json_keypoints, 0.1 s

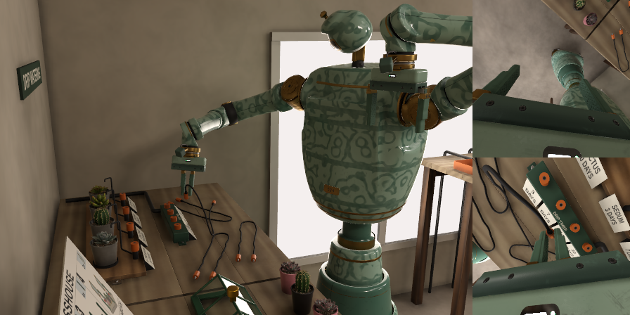R 444 -377 118, 24 14 -96, 72 -69 7, 13. L 330 309 431, 0 0 -100, 1 -100 0, 110. Base. Camera 1240 855 613, -62 -75 -25, -77 64 -1
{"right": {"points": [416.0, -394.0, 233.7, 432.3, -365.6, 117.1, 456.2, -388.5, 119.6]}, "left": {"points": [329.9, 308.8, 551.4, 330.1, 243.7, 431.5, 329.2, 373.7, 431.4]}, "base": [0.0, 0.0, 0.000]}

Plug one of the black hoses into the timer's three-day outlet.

{"right": {"points": [433.7, -379.7, 223.5, 472.6, -338.1, 117.4, 486.1, -352.9, 118.4]}}
